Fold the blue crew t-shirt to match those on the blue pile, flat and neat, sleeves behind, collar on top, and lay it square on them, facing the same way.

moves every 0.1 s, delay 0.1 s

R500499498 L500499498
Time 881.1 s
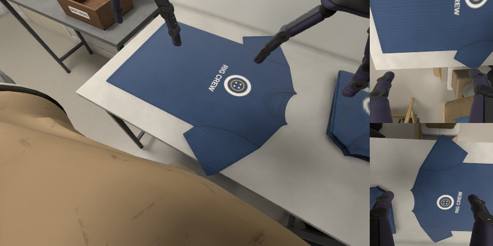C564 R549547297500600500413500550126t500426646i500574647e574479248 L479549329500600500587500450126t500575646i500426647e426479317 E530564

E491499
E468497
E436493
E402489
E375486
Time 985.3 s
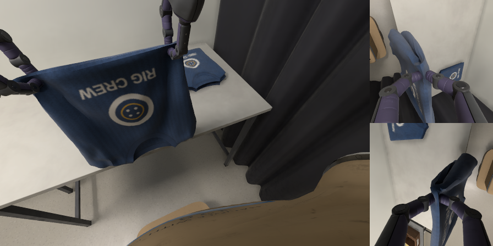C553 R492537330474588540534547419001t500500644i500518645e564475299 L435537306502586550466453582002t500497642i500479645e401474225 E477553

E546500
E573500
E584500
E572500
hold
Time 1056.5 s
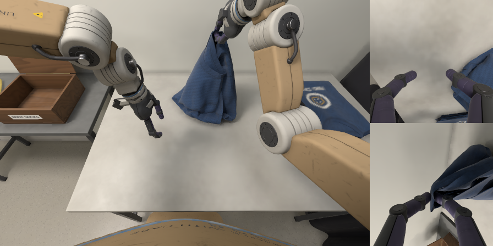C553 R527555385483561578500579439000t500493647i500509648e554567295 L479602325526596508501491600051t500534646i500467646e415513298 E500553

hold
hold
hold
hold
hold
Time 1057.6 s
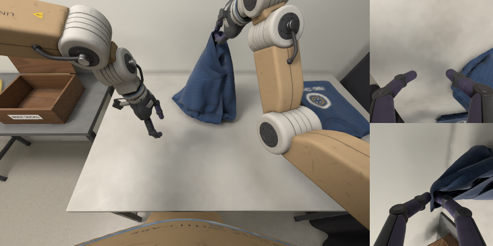C553 R527555385483560578500579439000t500493647i500509648e555567295 L479602325526596508501491600051t500534646i500467646e415513298 E500553

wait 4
R501491497501500500500
R501484495503500500500
R500480494504500500500
R500479494505500500500
R501478494505500500500
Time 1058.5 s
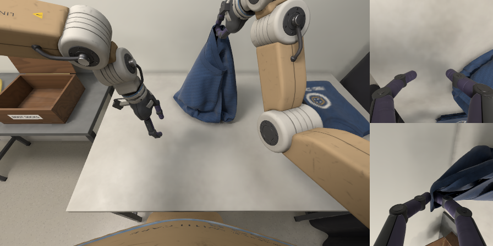C553 R527549383483557580500581442000t500493647i500509648e554566295 L479602325526596508501491600051t500534646i500467646e415513298 E500553

R501477493505499501500
R501474493505499501500
R500474493506500500500
R500473493506500500500
R501472492506499500500
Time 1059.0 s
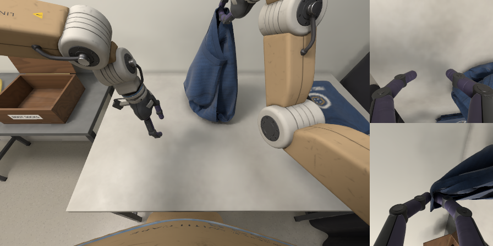C553 R527536381482549585500587450000t500493647i500509648e554563296 L479602325526596508501491600051t500534646i500467646e415513298 E500553

R501470491507499501500
R501469491507499501500
R500469492507500500500
R500469492507500500500
R501469491507499500500
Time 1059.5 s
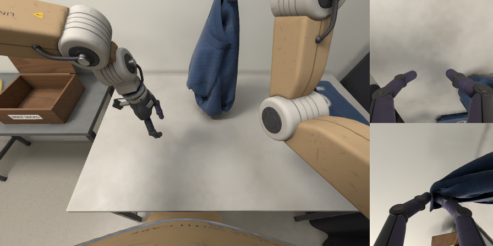C553 R527521377481538590500592461000t500493647i500509648e554559298 L479602325526596508501491600051t500534646i500467646e415513298 E500553

R501468491507499501500
R499466490507499501500
R498464489507499500500
R498464489507499500500
R498463488506500500500
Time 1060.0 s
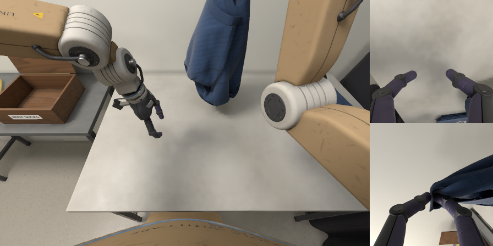C553 R527503373479527594500596473000t500493647i500509648e552551300 L479602325526596508501491600051t500534646i500467646e415513298 E500553

R498464488506500500500
R497464488506499500500
R498465489506499501500
R498464489506499501500
R498465489506499500500
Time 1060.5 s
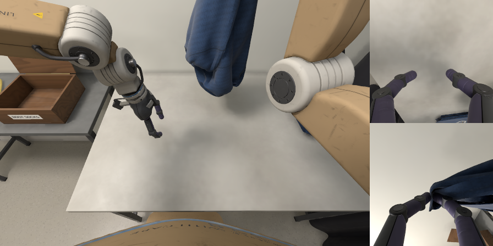C553 R525485368478517596500598483000t500493647i500509648e551540301 L479602325526596508501491600051t500534646i500467646e415513298 E500553

R498465488506499500500
R498467489506499500500
R498469490506499500500
R498469490506499500500
R499471490505500500500
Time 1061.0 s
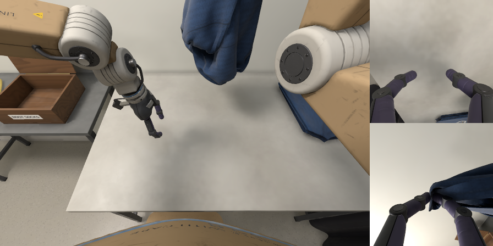C553 R524467363476508597501600492000t500493647i500509648e550529301 L479602325526596508501491600051t500534646i500467646e415513299 E500553

R499472490505500501500
R499473491505499501500
R499475492504499500500
R499476492504499500500e503480496
R499478492504500500500e504484497
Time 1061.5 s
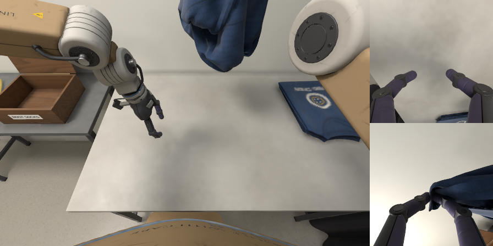C553 R522454359475500597500600500000t500493647i500509648e550520299 L479602325526596508501491600051t500534646i500467646e415513299 E500553

R499481492503499500500e503487497 L501498499
R500488495502499500500e502492498
R500494497e502498500
hold
hold
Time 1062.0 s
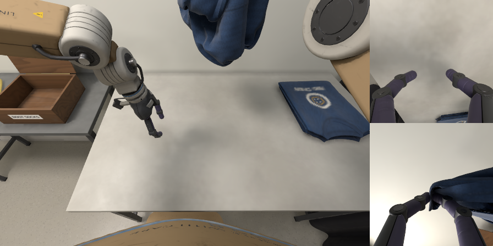C553 R522448358475497597500600503000t500493647i500509648e550513298 L479602325526596508501491600051t500534646i500467646e415513299 E500553

hold
hold
hold
hold
hold
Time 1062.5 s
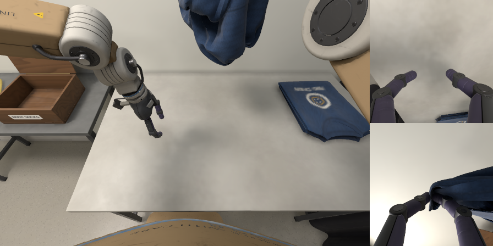C553 R522448358475497597500600503000t500493647i500509648e550513298 L479602325526596508501491600051t500534646i500467646e415513299 E500553

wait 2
E500494
E497474
E493442
E488408
E485384
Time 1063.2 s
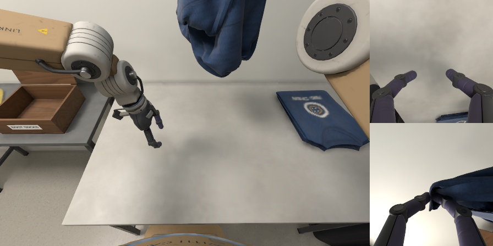C548 R521449356474497596500600503000t500493647i500509648e550515297 L478604324526596509500491600051t500534646i500467646e414515296 E499548

E484374
E485385
E489412
hold
hold
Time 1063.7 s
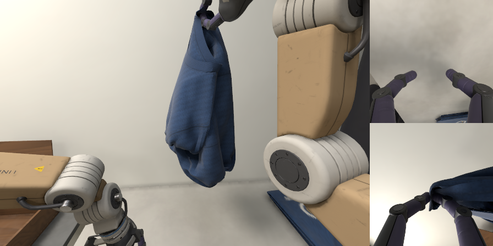C514 R511464354467497594500600503000t500493647i500509648e545530296 L471618318525596511492491599051t500534646i500467646e409529286 E495514

hold
hold
hold
hold
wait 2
Re505497501
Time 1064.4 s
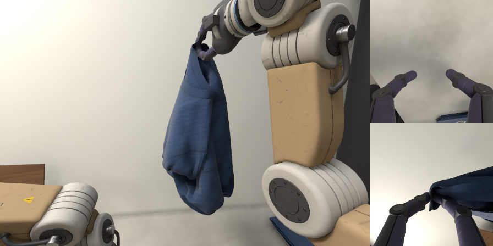C509 R510466354466497594500600503000t500493647i500509648e544532297 L470620318525596511491491599051t500534646i500467646e409531285 E494509

Re507493500
Re509490500
Re510488499
Re513486499
R501499498500500500500e514485498
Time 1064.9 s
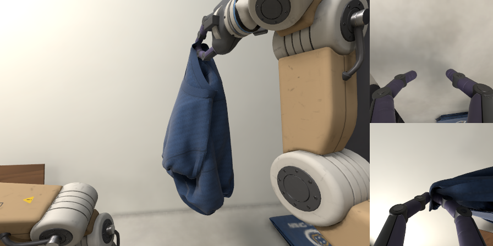C509 R510466354466496594500600504000t500493647i500509648e547528296 L470620318525596511491491599051t500534646i500467646e409531285 E494509

R501498498e516484497
Re519483497
Re521482496
Re523481495
Re523482494
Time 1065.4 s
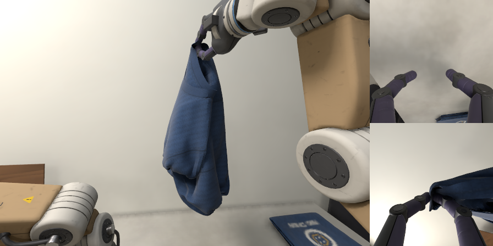C509 R510465354467496594500600504000t500493647i500509648e555519294 L470620318525596511491491599051t500534646i500467646e409531285 E494509

Re523483493
Re522484492
Re522484490
Re521484489
Re519484488
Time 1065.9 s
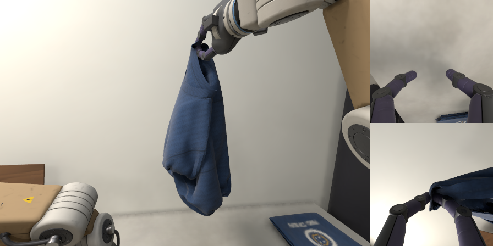C509 R510466354467496594500600504000t500493647i500509648e566509290 L470620318525596511491491599051t500534646i500467646e409531285 E494509

Re517484486
Re515484484
R501499498e513485484 Lt500497500i500503500
R503502498497499502500e509490489 L500496499502502501500t500494499i500509499
R505505499494500504500 L501494500504504503500t500498500i500502500
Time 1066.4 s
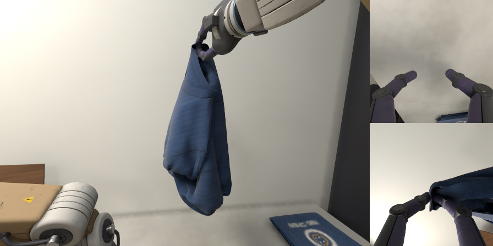C509 R510466354466496594499600504000t500493647i500509648e575501282 L470620318525596511492491599048t500532646i500468646e409531285 E494509

R507508501492500505500 L501492501505506504500t500492498i500511498
R507508501492500506500 L501491501506506503500t500502501i500498501
R508509502492500506500 L501491501506506503500
R507509501492500506500e504499499 L501491501506507504500
R508510501491500507500e505497496 L501490501506507504500
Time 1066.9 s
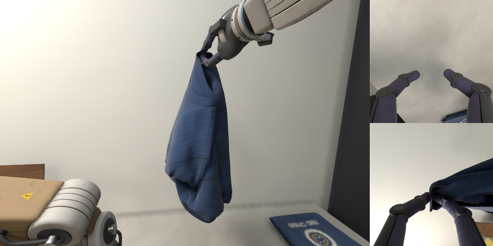C509 R513470355466505594490599491000t500493647i500509648e576500281 L471617319521596517502482598041t500530646i500472646e411527285 E494509

R509510501490500507500e504497496 L502490500507507504500
R510511502490501507500e503500499 L501490500507508504500
R510511502490501507500 L501489501507508505500
R509512502489500508500 L501489502508508505500
R509512502489500508500 L502489501508508505500
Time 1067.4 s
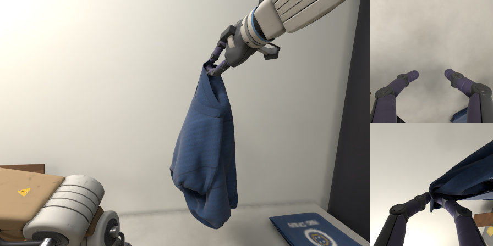C509 R518477357466517592477594474000t500493647i500509648e579499280 L471612320517595526517471594045t500531646i500470647e414522283 E494509

R510513502489500508500 L501489501508509505500
R511514503488500509500 L501488501508509505500
R511514503487500509500 L501488502509509505500
R511514503488501509500 L501488502509509505500
R510513502488501509500 L501487501509509505500
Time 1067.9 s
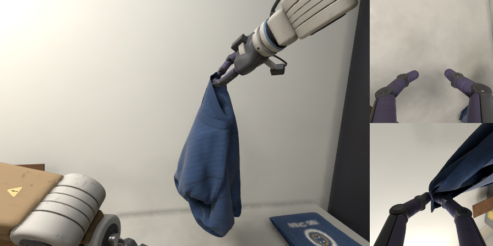C509 R524485359462531587463581455000t500493647i500509648e581501281 L472606322514591538535460585045t500531646i500470647e416517281 E494509

R509513502487501509500 L503487501509510506500
R506512502488503509500 L505486502509510506500
R504512502488505509500 L507485502509510506500
R502512502488506509500 L508483502510510505500
R502512501488506510500 L509483502510511505500
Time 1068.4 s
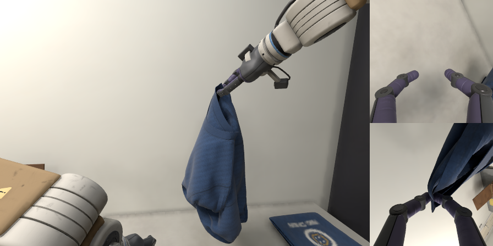C509 R528493361459543581448562441000t500493647i500509648e581501281 L474600324512586550554452569045t500531646i500470647e420512278 E494509

R502513501487505510500 L509484502509511506500e510490494
R503513502487505510500 L509484502510510506500
R502512502487506509500 L508483502510510506500
R502513502487506509500 L508483502510511506500
R501512502488506509500 L508483502510511506500
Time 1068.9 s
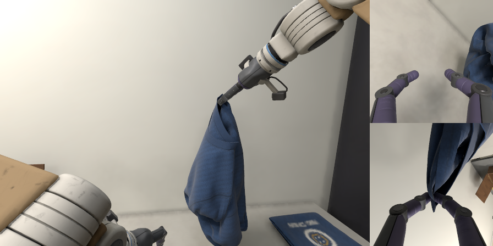C509 R529502363458555573432534435000t500493647i500509648e577499280 L479590326515576563572448546045t500531646i500470647e425507275 E494509

R502513502488506509500 L508484502510510506500
R503513502487506510500e486499500 L509484502510510506500
R503513501487505510500e484500501 L509484502510511505500
R503512501488505509500e481502502 L508483502510511505500
R501513501488506509500e482505504 L507483502510510506500
